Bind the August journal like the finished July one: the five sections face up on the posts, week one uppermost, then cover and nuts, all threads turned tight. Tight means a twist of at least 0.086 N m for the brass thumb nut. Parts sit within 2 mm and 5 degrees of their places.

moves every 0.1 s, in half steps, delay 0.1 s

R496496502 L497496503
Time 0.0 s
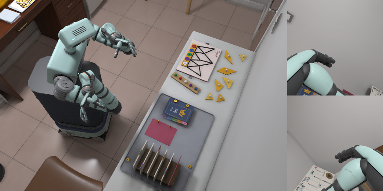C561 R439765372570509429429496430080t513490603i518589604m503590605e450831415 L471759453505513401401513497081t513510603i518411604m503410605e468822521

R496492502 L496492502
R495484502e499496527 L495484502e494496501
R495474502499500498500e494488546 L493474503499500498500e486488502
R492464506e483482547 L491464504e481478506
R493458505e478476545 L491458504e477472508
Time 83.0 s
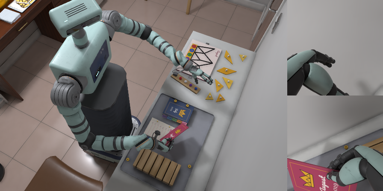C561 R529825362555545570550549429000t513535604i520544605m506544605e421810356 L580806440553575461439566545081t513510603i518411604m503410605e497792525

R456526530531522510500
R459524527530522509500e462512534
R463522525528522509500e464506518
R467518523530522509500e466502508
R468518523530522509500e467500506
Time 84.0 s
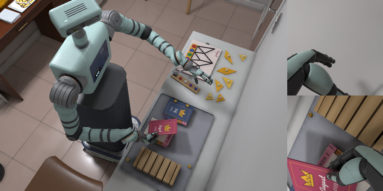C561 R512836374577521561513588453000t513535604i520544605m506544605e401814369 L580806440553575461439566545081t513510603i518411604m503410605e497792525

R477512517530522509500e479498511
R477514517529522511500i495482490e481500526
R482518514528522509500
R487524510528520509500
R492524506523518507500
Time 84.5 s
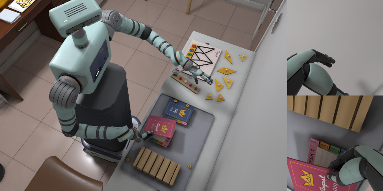C561 R506841378588513546495598481000t513535604i520544605m506544605e396814375 L580806440553575461439566545081t513510603i518411604m503410605e497792524

R495520502518514505500
hold
R497500499503502501500
hold
hold
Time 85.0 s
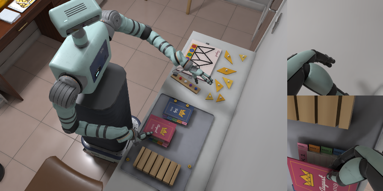C561 R505846379591512539489599496000t513535604i520544605m506544605e396814379 L580806440553575461439566545081t513510603i518411604m503410605e497792524

R501496502494500501500
R501496502486502502500
R501496502480506504500
R499496503475508507500
R499500503481506506500
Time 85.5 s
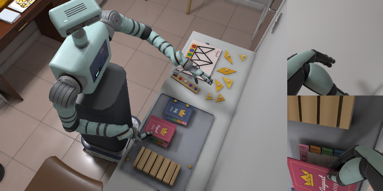C561 R506846379592517535487598487000t513535604i520544605m506544605e396814383 L580806440553575461439566545081t513510603i518411604m503410605e497792524

R498504501490502502500
R497506499
R497506499498500501500
R498506501495500502500
R501504502491500504500
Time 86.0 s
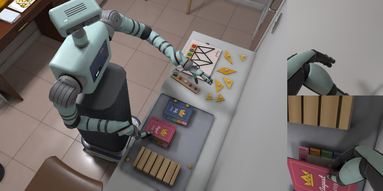C561 R506847379592523531483596477000t513535604i520544605m506544605e397814386 L580806440553575461439566545081t513510603i518411604m503410605e497792524

hold
R498498501
hold
hold
hold
hold
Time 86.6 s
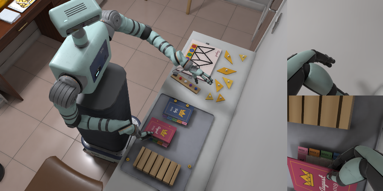C561 R506848379592526530482595473000t513535604i520544605m506544605e398814388 L580806440553575461439566545081t513510603i518411604m503410605e497792524

Rt504533480 Li501500500m501500500
Li502500500
Lm502500500
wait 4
R498496501500500504500t503526486i497486493m498485491
R498494501497500508500t501509496i499495498m499495497
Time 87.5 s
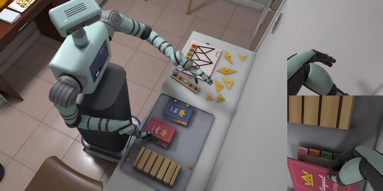C561 R506848379592526530482595473000t513535604i519544605m506544605e398814388 L580806440553575461439566545081t513510603i520411604m506410605e497792524

R499492498495500513500t500499500i501500500m500501500e519502505
R498492501494500520500t500499500i501501500e527504497
R497494499491500528500t500499500i500502500m500502500e537504504
R494498496490500531500t500499500i500502500m500502500
R482498495492500526500t500495500i500506500m500506500
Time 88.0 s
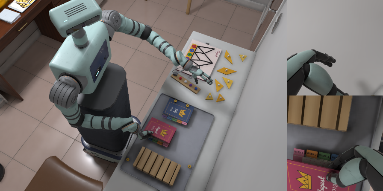C561 R505848379586543528467589468001t512532604i520547605m506546606e404815389 L580806440553575461439566545081t513510603i520411604m506410605e497792525

R471498493495500518500t500493500i500508500m500507500
R464500492498498510500t500494500i500506500
R458502494499494507500t500497500i500502500
R453508503498484505500e460498485
R454512514498478501500e451496478
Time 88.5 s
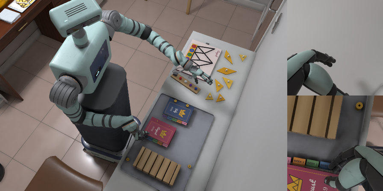C561 R498849378578557527454581463015t512526604i520554605m506553606e403815392 L580806440553575461439566545081t513510603i520411604m506410605e497792525

R460508528500484500500e456494495
R469502540e469494514
R487500545502498499500
R503498542
R513496529e511502506
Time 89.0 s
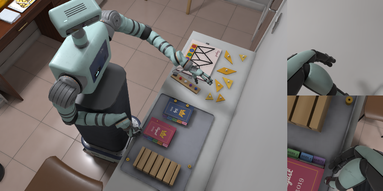C561 R489851385574558535458580457015t512526604i520553605m506554606e394814392 L580806440553575461439566545081t513510603i520411604m506410605e497792524

R516496517e516504493
R512498503e514504492
R508498492e510502493
R505498491e507502495
R501496493e505500496
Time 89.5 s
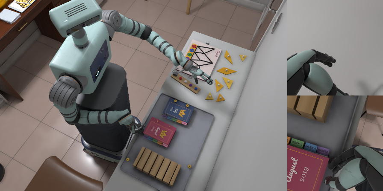C561 R493851390574557536458580458015t512526604i520553605m506554606e397814392 L580806440553575461439566545081t513510603i520411604m506410605e497792524

R500496496
hold
R496494500
R493490499
R491486500
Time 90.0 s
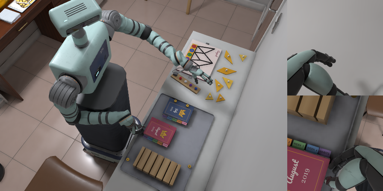C561 R493851389574557536458580458015t512526604i520553605m506554606e397814392 L580806440553575461439566545081t513510603i520411604m506410605e497792524

R489486500
R489488500
R492492501
R496496500
hold
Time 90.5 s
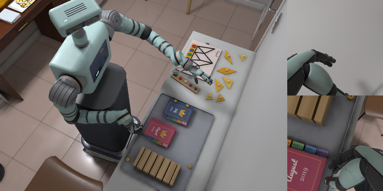C561 R491848389574557536458580458015t512526604i520553605m506554606e396814393 L580806440553575461439566545081t513510603i520411604m506410605e497792524

hold
R498492495495494502500t500497500i500503500m500503499
R495484489490486502500t500496500i500504500
R493478484485478505500m500503500
R490476478481472506500e508504473
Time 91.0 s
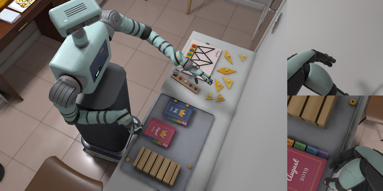C561 R490846387570560538460577451020t512523604i520556605m506556605e396814392 L580806440553575461439566545081t513510603i520411604m506410605e497792524

R490474476479470507500e508504468
R489476474479470507500e509504470
R488482473479470507500e505502467
R486486469479470507500e501500462
R484490468480470509500e498498460
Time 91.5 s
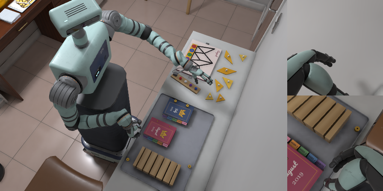C561 R487842381554573543473563427022t512522604i520557605m506557605e398815384 L580806440553575461439566545081t513510603i520411604m506410605e497792524

R485494465480470509500e495496454
R484496463479470507500e494494450
R484498463479470507500e490492448
R483498466479470507500
R485496465479470507500
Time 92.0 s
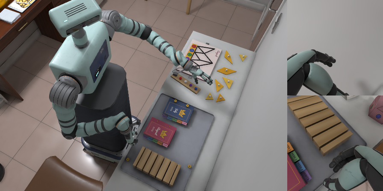C561 R483841371536584540493545411022t512522604i520557605m506557605e397814371 L580806440553575461439566545081t513510603i520411604m506410605e497792525

R485496465479470507500
R483496466479470507500
R483496466479470507500
R483498466479470507500e489474439
R483498466479470507500
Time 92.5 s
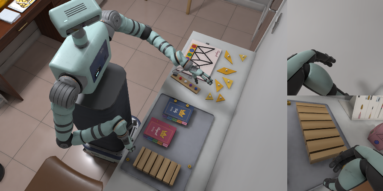C561 R478841361520593530518526405023t512522604i520557605m506557605e394809357 L580806440553575461439566545081t513510603i520411604m506410605e497792525

R483498466479470507500
R484500468479470507500
R485502470479470507500
R485504470480470509500
R485506470480470509500
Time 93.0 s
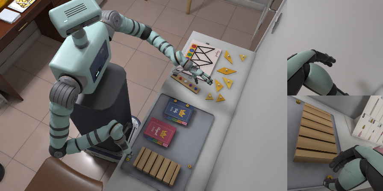C561 R474842351506599514544509411023t512522604i520557605m506557605e390801342 L580806440553575461439566545081t513510603i520411604m506410605e497792525

R486508473481472506500e495460454
R488506477483468505500
R492502486490442502500
R496500495498414501500
R497498499500400500500
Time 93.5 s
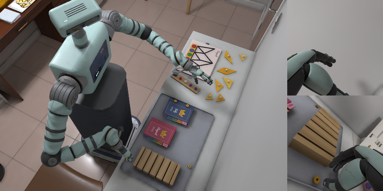C561 R471844345500600500571500430023t512522604i520557605m506557605e388787328 L580806440553575461439566545081t513510603i520411604m506410605e497792525

R498496501502398499500e522382431
R499496503503398501500
R499496503503402501500
R501494502502422499500
R500494500502444499500
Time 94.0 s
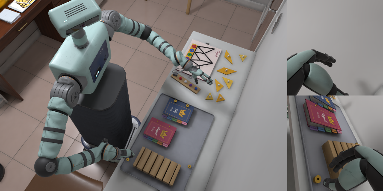C561 R471845345499600499599501517023t512522604i520557605m506557605e396758311 L580806439553575461439566545081t513510603i520411604m506410605e497792524

R499496503503452501500
R500496504503454501500
R500496504502456499500
R502496504502456499500
R500496500500458500500
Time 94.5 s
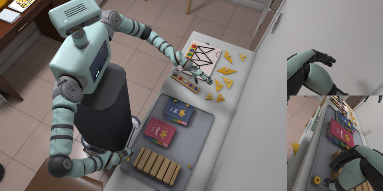C561 R471845345501600500577499563023t512522604i520557605m506557605e415743307 L580806439553575461439566545081t513510603i520411604m506410605e497792525

R499496498499470503500
hold
hold
hold
hold
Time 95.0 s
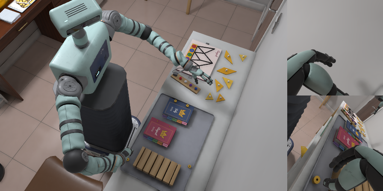C561 R471844345500600500565500576023t512522604i520557605m506557605e432734309 L580806440553575461439566545081t513510603i520411604m506410605e497792525

hold
hold
R502496504
hold
hold
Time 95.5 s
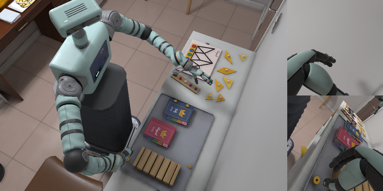C561 R471844345500600500565500576023t512522604i520557605m506557605e432734309 L580806439553575461439566545081t513510603i520411604m506410605e497792525

R498508501
R498522501
R498538501497498499500
R498546501
R496542500
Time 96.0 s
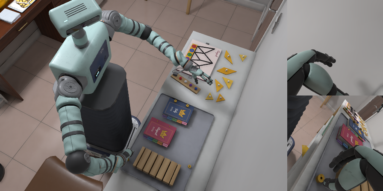C561 R471851345500600500564500577023t512522604i520557605m506557605e433739310 L580806440553575461439566545081t513510603i520411604m506410605e497792525

R496532502
R498520501
R499510503
R498504501
hold
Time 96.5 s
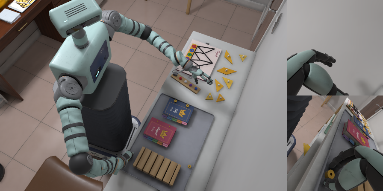C561 R471858345500600500564500577023t512522604i520557605m506557605e434747310 L580806439553575461439566545081t513510603i520411604m506410605e497792525

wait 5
R496496502
hold
hold
hold
Rt500505500i500495500m500495500
hold
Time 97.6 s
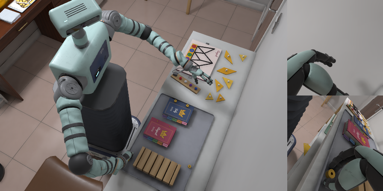C561 R471858345500600499564500576022t512522604i520557605m506557605e434747310 L580806439553575461439566545081t513510603i520411604m506410605e497792525

Ri500495500m500494500
Rt500504500i500495500m500494500
Rt500499500i500495500m500499500
Ri500495500
Rt501504499i500499499m500497498
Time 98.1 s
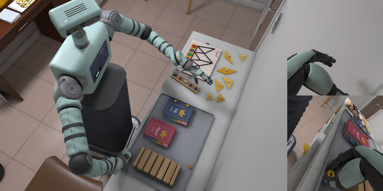C561 R471858345500600499564500577013t512525605i520550606m506551606e434747310 L580806439553575461439566545081t513510603i520411604m506410605e497792525

Rt501512497i500497498m499494497
Rm499494498
Rt501512497i499496499
R499488503m500494498
R499472503i499495499
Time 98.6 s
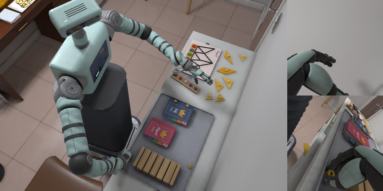C561 R471858345500600499564500577010t513528604i520550605m505550605e434747310 L580806439553575461439566545081t513510603i520411604m506410605e497792525

R502454504i499495498m500493497
R507438510503498501500
R522438530503490501500i499495498
R540454552500482500500t501513496i499494498m500492497
R553472571500478500500t501514495
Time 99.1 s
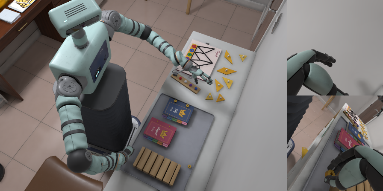C561 R474845349500600500561500580009t513527604i520549605m505550605e435737310 L580806439553575461439566545081t513510603i520411604m506410605e497792525

R558488577501476502500
R561498578500476500500
R561500578500476500500
R559498579500476500500i498493498m499491496
R557498580500476500500
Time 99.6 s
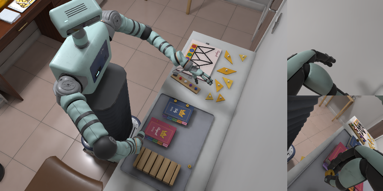C561 R489844368499600500543500590009t513528604i520549605m506550606e458735322 L580806439553575461439566545081t513510603i520411604m506410605e497792525

R559500579500478500500
R559500579499478498500t501514495
R557500575501478497500t500513496
R552500569502480499500t500514495i499493497
R544500559500482500500e534512568
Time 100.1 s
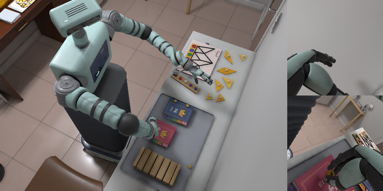C561 R505844389499600500522500597009t513528604i520549605m505550606e480735346 L580806440553575461439566545081t513510603i520411604m506410605e497792525

R534502546499486498500e520518546
R525502533501492497500e512516532
R516500521501496497500e507512521
R507498512500498500500t501512496i499495498m500492496e502506510
Rt500510497i499496499m500493497
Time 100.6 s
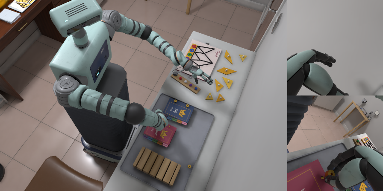C561 R515845402500600500511500599009t512528604i520549605m505550606e485738359 L580806440553575461439566545081t513510603i520411604m506410605e497792525

hold
Rt500510497
hold
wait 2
R497498497t500511496i499495498
Rm500493496
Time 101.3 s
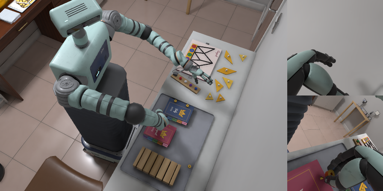C561 R515845402499600500511500599009t512527604i520549605m505550606e486738359 L580806440553575461439566545081t513510603i520411604m506410605e497792525

R497498497t500512496m500492496
Rt501512496
hold
Rt501513496
R497500499
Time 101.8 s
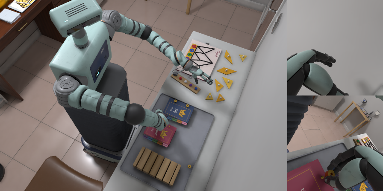C561 R515846401499600500511500599009t512527604i520549605m505550605e485738359 L580806440553575461439566545081t513510603i520411604m506410605e497792525

R497504499i498495498
R496508500501500497500t501514495
R496512500
R497512499
R497508499499500498500
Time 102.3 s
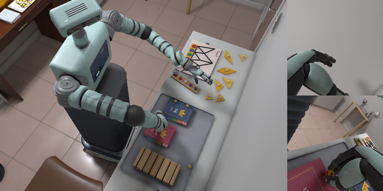C561 R515848401500600500511500599009t512527604i519549605m505550605e485741358 L580806440553575461439566545081t513510603i520411604m506410605e497792525

R497506499
R498506501
R498504501
R497502499500502500500
R497500499500518500500
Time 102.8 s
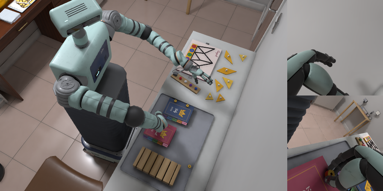C561 R515851401501600500511500599009t513527604i519549605m505550605e485743358 L580806440553575461439566545081t513510603i520411604m506410605e497792525

R498500501500542500500t500515495i499493498m500491496
R497500503502570499500
R495500504502590499500i499494498
R494500501501598502500e391632401
R496498495498602501500
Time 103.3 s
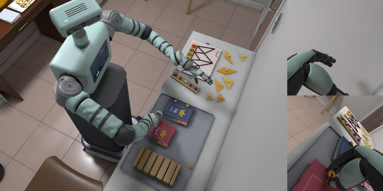C561 R515851402501600500563500577009t510527604i519548605m505550605e475753341 L580806440553575461439566545081t513510603i520411604m506410605e497792525

R498498495499604498500e415624491
R499498494501602497500
R501498497501588497500
R499498498499568498500e480558539
R499498498499538498500t503515495
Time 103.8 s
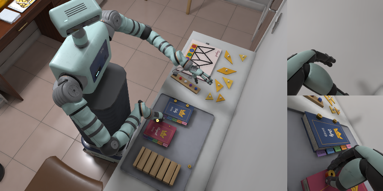C561 R515851402500600499600500501009t511527604i519549605m506550605e455783339 L580806440553575461439566545081t513510603i520411604m506410605e497792525

hold
Rt503513496i499496499m499491496
R497498499t503515495i499495498
Rt502512497i499496499m500493497
Rt500504499i500498499m500498499
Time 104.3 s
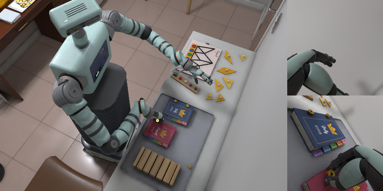C561 R515851402501600499599499490009t512527604i519549605m505550605e454787342 L580806440553575461439566545081t513510603i520411604m506410605e497792525

Rt499499500i500500499m500501500
Rt499499500i500501500m500502500
Rt499498500i500502500m500502500
Rt500498500i500502500m500503500
Rt500495500i500505500m500506500
Rt500496500i500506500
Rt501498500m500503500
hold
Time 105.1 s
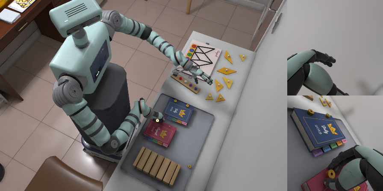C561 R515851402501600499600499490021t512522604i520555605m505556605e454787342 L580806440553575461439566545081t513510603i520411604m506410605e497792525

hold
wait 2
R497494499
R499490498
R500474496
R502460490500496500500
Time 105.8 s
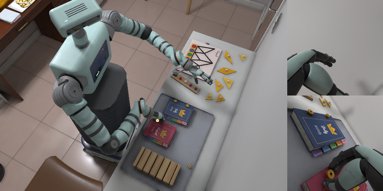C561 R515850401501600499599499490023t513521604i520557605m505557605e454787342 L580806440553575461439566545081t513510603i520411604m506410605e497792525

R508464474500486500500
R514474457500476500500
R519484444501470502500
R524490435501466502500
R525492432500464500500e502434460
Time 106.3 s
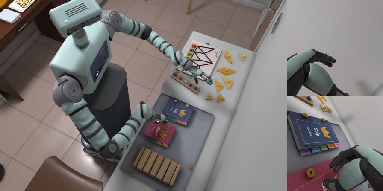C561 R518843393500600499600500506023t513521604i520557605m505557605e454777333 L580806440553575461439566545081t513510603i520411604m506410605e497792525

R524492430500464500500
R524492430500464500500
R523492433501464502500
R522492440503466501500
R519494448503468501500
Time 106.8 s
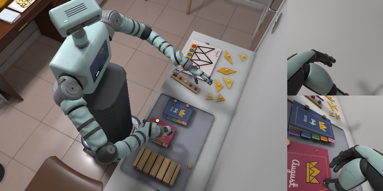C561 R526842374500600499592501540023t513521604i520557605m505557605e456759324 L580806440553575461439566545081t513510603i520411604m506410605e497792525

R521492447497476499500e543438518
R523488453497482497500e497502497
R512492467500480500500e467550484
R506492469502480499500e467556488
R510494458502478499500
